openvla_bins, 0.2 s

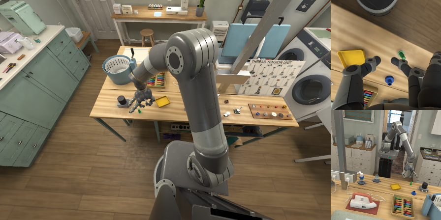R -145 -41 843, 1 50 87, -95 28 -15, 27, tips 0 -26 176, 30 123 159, 0 24 178, -30 125 157. Base. Camera 820, 0 -50 -87

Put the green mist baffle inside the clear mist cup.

99 131 131 128 127 126 47 128 128 128 128 128 128 128 128 128 128 128 128 128 128 128
